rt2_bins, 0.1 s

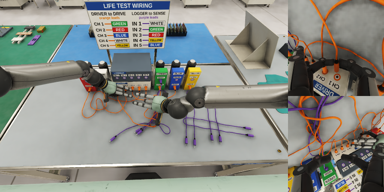R 516 -61 115, 61 32 -72, 0 91 41, 23, tips 0 -21 129, 23 101 131, 0 20 131, -23 101 131. L 635 138 29, 15 -44 -89, 14 90 -42, 5, tips 0 14 128, 23 -88 141, 0 -9 128, -23 -81 144. Base. Head -2 53. Camera 130 -2 694, 60 -2 -80, -3 -100 0

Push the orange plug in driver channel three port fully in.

0 128 128 128 128 128 128 209 128 128 128 128 128 128 128 128 128 128 128 128 128 128 128 128 128 128 255 128 128 128 128 129 129 128 128 128 128 128 128 128 128 128 128 128
